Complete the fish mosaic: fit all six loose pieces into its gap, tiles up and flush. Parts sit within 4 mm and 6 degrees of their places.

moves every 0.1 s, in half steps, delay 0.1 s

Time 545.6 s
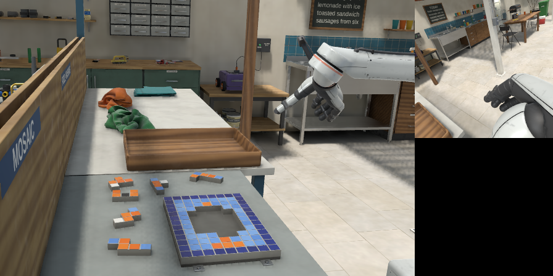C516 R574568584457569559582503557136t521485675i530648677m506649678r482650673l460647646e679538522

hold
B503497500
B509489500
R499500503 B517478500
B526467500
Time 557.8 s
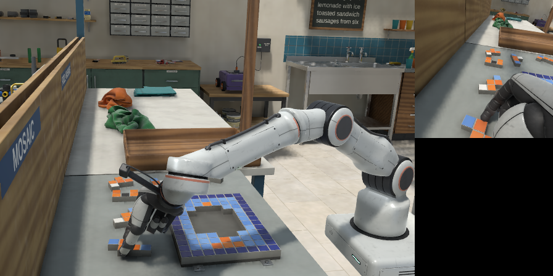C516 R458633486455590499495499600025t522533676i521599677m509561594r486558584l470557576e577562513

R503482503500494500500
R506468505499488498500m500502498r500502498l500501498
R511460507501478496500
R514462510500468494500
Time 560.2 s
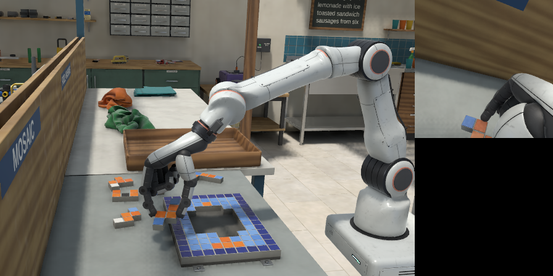C516 R480614492501597476400503508027t520533676i521599677m509564589r485561579l469559572e607525545

R523494507501464497500
R525496507499464498500
R525494507499464498500
R525494507499464498500
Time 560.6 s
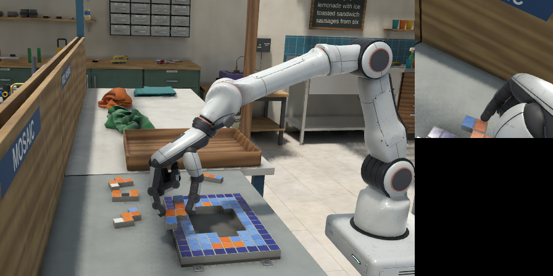C516 R486613493508597479402504480027t520533676i521599677m509564589r485561579l469559572e608525548

R525496507499464498500
R525496505499464498500
R525496505499462496500
R525498505499462496500
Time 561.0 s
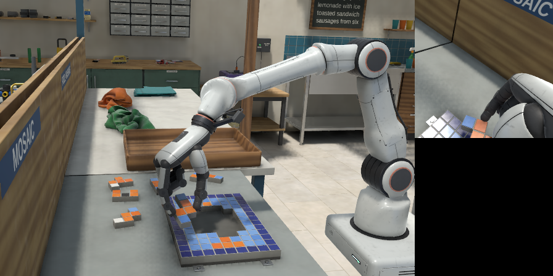C516 R491613494514597482411504454027t520533676i521599677m509564589r485561579l469559572e608525549

R523498507497464497500
R525498505497464497500
R525500507499464496500
R525502507498464494500
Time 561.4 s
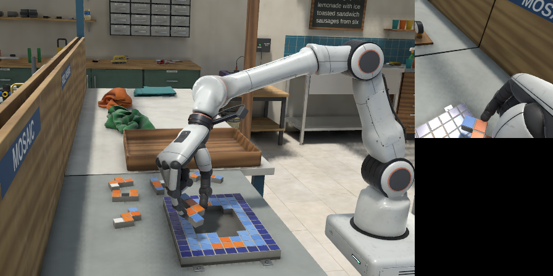C516 R496612496519597486427505432027t520533676i521599677m509564589r485561579l469559572e604526550

R525502507498464494500
R525502507500464494500
R526502504500464494500
R525504505500462494500
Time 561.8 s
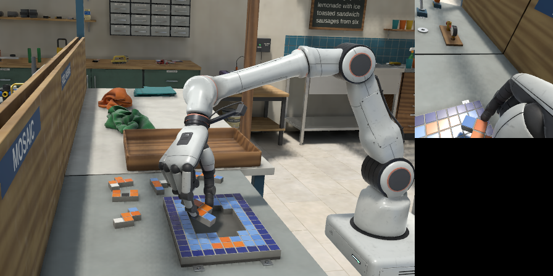C516 R501613497525597492449506414027t520533676i521599677m509564589r485561579l469559572e599528550

R525506505500462494500
R525506505500464492500
R525508505500464492500
R525510505502464493500
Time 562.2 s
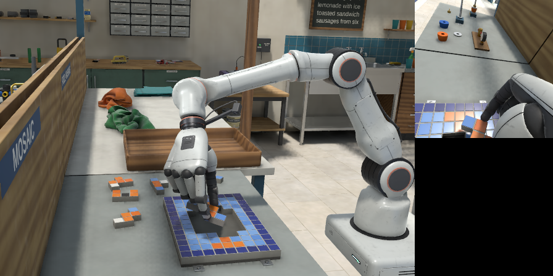C516 R506614498529596499475507403027t520533676i521599677m509564589r485561579l469559572e593532549

R524510503502464493500
R522512504502464493500
R518518503502464493500
R515518502503466491500
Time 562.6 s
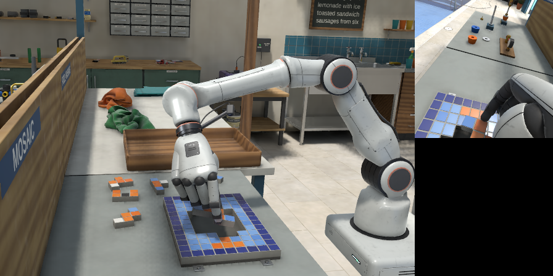C516 R511617499531595508502508400027t520533676i521599677m509564589r485561579l469559572e587536547

R511516501504474492500
R506512500503482495500
hold
R503500501
